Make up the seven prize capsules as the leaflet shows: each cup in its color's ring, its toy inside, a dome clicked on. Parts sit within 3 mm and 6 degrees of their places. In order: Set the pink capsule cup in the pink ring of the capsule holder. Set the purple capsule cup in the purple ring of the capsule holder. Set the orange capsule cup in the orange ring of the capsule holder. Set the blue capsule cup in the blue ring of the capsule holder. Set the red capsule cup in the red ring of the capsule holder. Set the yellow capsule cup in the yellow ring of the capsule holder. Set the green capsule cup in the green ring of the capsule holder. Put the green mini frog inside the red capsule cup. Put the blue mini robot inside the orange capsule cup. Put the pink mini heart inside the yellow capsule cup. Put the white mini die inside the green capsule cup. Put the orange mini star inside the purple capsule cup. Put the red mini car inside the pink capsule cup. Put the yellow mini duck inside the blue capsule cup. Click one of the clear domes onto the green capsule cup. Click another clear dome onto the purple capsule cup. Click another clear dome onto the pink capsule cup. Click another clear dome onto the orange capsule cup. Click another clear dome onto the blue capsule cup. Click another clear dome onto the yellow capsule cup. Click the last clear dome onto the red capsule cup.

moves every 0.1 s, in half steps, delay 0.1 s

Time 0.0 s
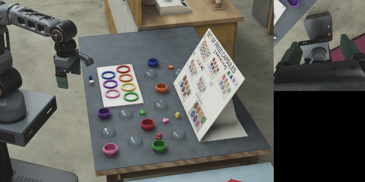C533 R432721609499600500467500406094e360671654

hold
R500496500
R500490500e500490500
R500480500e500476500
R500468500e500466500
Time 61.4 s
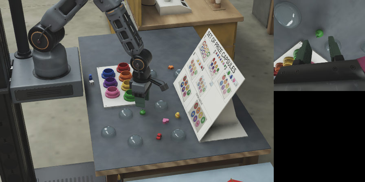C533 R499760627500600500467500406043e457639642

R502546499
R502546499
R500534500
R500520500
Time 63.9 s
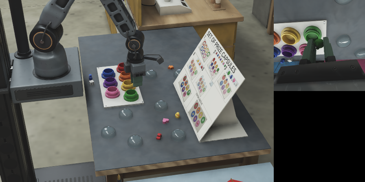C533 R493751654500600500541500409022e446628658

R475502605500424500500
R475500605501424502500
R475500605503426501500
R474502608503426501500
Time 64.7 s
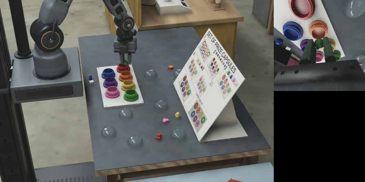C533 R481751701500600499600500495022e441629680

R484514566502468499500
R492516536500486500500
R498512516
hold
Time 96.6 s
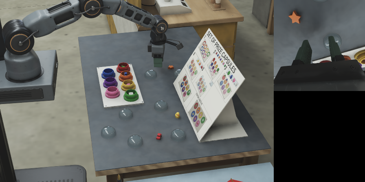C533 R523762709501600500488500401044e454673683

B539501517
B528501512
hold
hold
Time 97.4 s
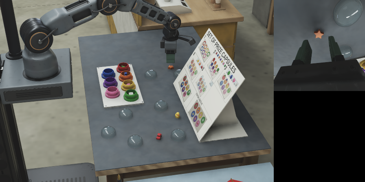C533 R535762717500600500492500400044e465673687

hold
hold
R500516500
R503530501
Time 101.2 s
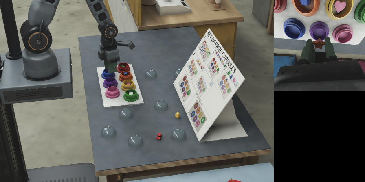C533 R465753681500600500545500411027e430626669

hold
hold
hold
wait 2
R500516500
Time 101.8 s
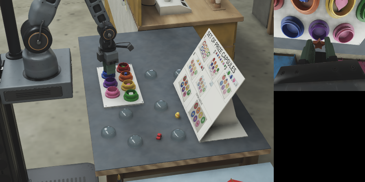C533 R464754680500600500545500411027e431626669

R502532499
R502540499
R502538499
R500530500
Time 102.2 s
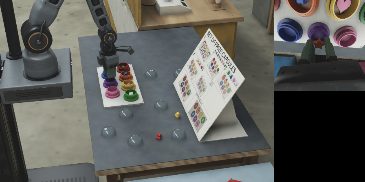C533 R464761680500600500545500411027e438631672

R500518500
R500508500
hold
hold
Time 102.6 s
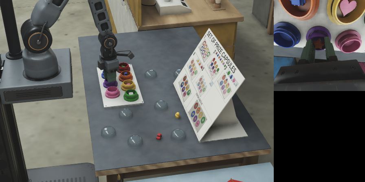C533 R464764680500600500545500411027e440633672

hold
R500500500500500500520
hold
hold
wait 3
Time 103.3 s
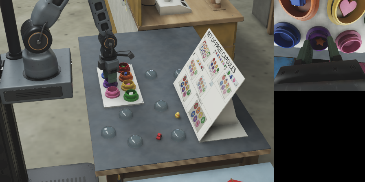C533 R464764680500600500545500411046e440633672

R500492500
R500480500
R498464501
R497450499
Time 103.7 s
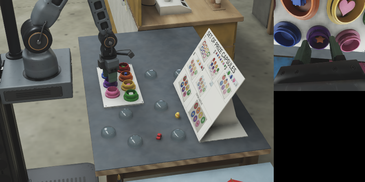C533 R464761680500600500545500411047e436630671

R499450498
R500464500
R500482500
R500494500
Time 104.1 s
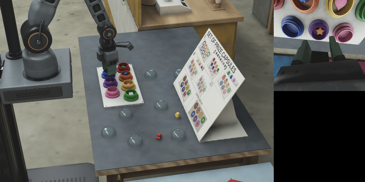C533 R464752680500600500545500411047e429625669

hold
hold
R502498499496500506500
R502500499492500512500
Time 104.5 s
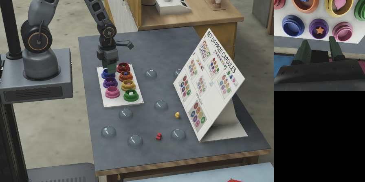C533 R464752680498600499545500411047e429625669

R499508498485502526500
R494516496480502539460
R491520495475502553460
R489522496471502559460
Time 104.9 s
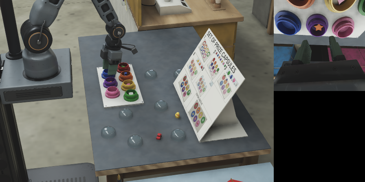C533 R463754679471595486544500410047e439632673

R491520495471502557500
R492516497474502551500
R492512497483502536462
R495510498490502522500
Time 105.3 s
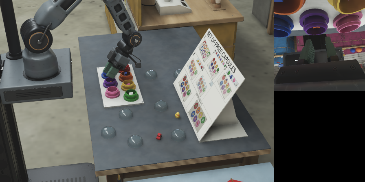C533 R462758679439574471543500410021e453646679

R497506499496500511500
hold
R500500500500500500500
hold
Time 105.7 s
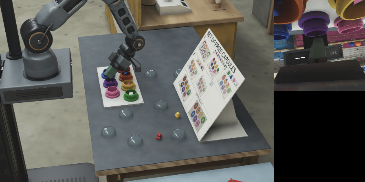C533 R461759679436570470543500410000e455649680

hold
hold
R500510500
R500520500
R500524500
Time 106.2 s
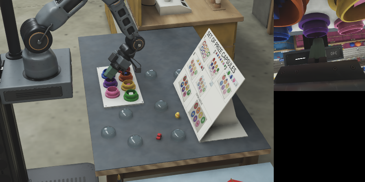C533 R461761679436570470543500410000e456650680

R500522500
R500516500
R500510500
hold
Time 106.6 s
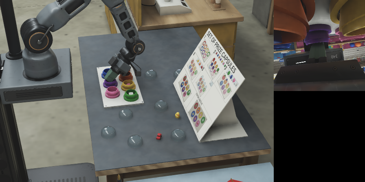C533 R461764679436570470543500410000e457653681

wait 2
R499502503
R500502504
R498502505
hold
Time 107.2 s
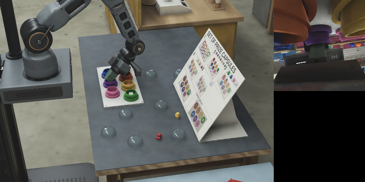C533 R461764679436570470543500410000e457653681

R498500501
R500494500
R500486500
R500474500
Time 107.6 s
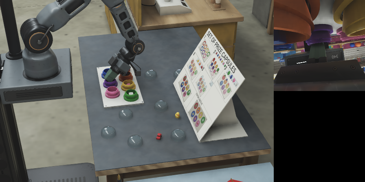C533 R461764679436571470543500410000e457652681

R501464502500500500540
R514454507500500500540
R527450512500500500540
R530462513500500500540
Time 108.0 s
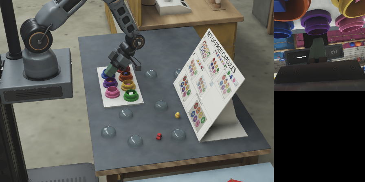C533 R463755680436571470543500410007e453647680

R525476511500500500533
R513488505
R503496503
hold
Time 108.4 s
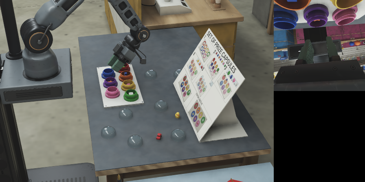C533 R467750682436571470543500410043e452646680

hold
R504490489500500500490
R511478475
R524476446502494499500
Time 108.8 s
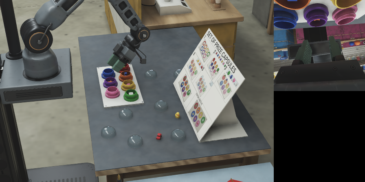C533 R468749681436571470543500410044e452645678

R538482418503484497500
R546490401502480495500
R549496393501476493500
R550500390503474492500
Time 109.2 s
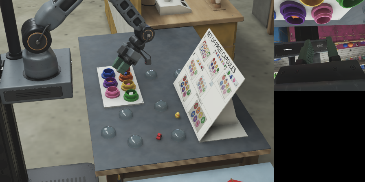C533 R476746663442573465552500415034e453643668

R551500392503472492500
R551500392503470492500
R552502391506470493500
R552502391506468493500
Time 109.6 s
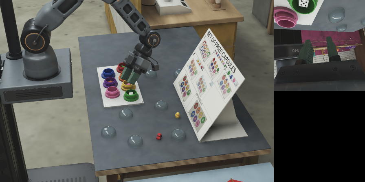C533 R487746640454577457569500427034e454643658

R552500391506468493500
R552500391506468493500
R551500392506470493500
R551502392507472495500
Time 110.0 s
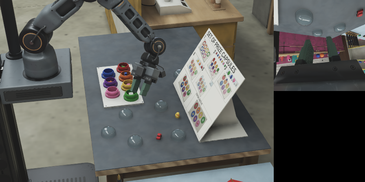C533 R498746616468582452583501444034e455645648

R551502394507472495500
R550510397507472495500
R548520402505474496500
R537538425504480498500
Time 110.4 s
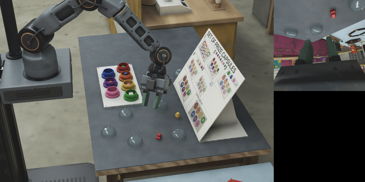C533 R508748594480585452592500462034e457651637

R526550449504484498500
R515546476
R507532490
R502516499499498498500
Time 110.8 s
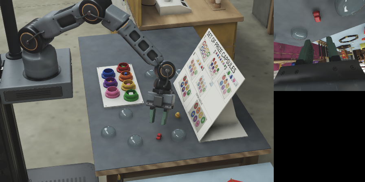C533 R513757584484586452595501470034e460659632

hold
R501500502
hold
hold
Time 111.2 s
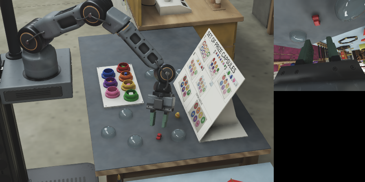C533 R513758584485586452596500471034e460659632

hold
R500516500
R502532499
R502540499
R500538500
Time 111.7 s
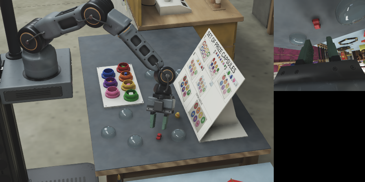C533 R513763584485586452596500471034e462663632

R500530500
R502518499
R500510500
hold
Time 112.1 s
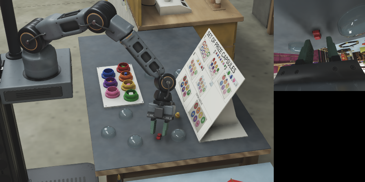C533 R514768584485586452596500471034e463666631

hold
R500498500500500500475
hold
hold
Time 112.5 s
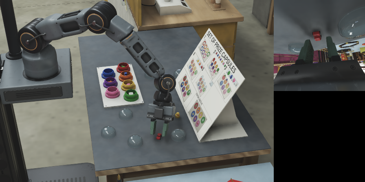C533 R513768584485586452596500471034e463666631

hold
hold
hold
hold
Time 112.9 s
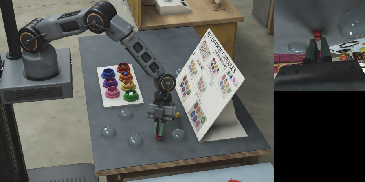C533 R513768584485586452596500471012e463666631

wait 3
R498484501
R497462503500498500500
R491432515500494500500
R483416531500492500500
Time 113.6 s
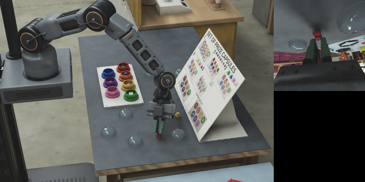C533 R513763585486586452596500472012e461659633

R468426556500490500500
R453452576500488500500
R445476592501484502500
R442490600501484502500
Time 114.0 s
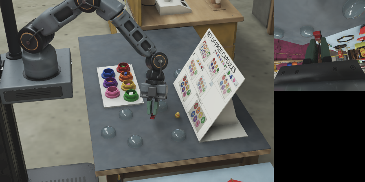C533 R505749598491586451598499481012e452643642

R441498603500484500500
R439502604500482500500
R437504605501482502500
R437502605501482502500
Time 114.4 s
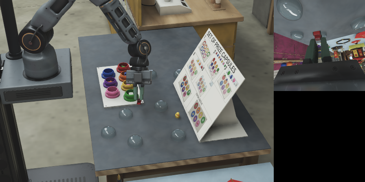C533 R492748620497586450600499494012e444634653

R437502605501484502500
R437502605502484499500
R439502604502484499500
R440504601501486502500
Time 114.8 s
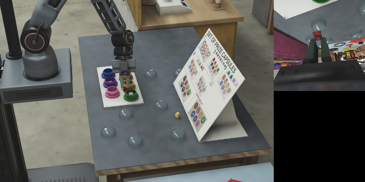C533 R479748643504586450600499507012e437629665

R447508592501488502500
R455510577501490502500
R469514553
R482516528503498501500
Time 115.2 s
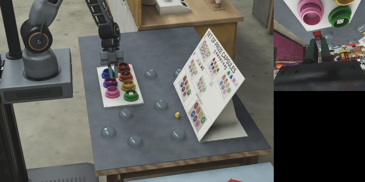C533 R468749661508586450599500515012e433628674

R494512511
hold
hold
R500500500
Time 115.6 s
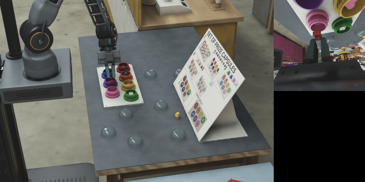C533 R467751663508587451599500516012e433629675

R499502498
R501508488
R504518479
R505534476
R504544479
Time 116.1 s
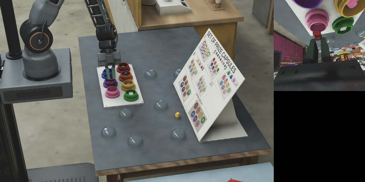C533 R467754660508587451599500515012e438631674

R503540488
R502534495
R500524500
R500514500
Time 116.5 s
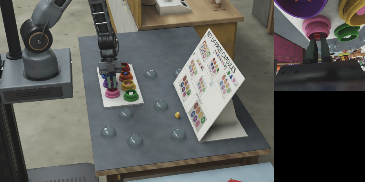C533 R468763658507587451599500515012e445637676

R500506500
hold
hold
hold
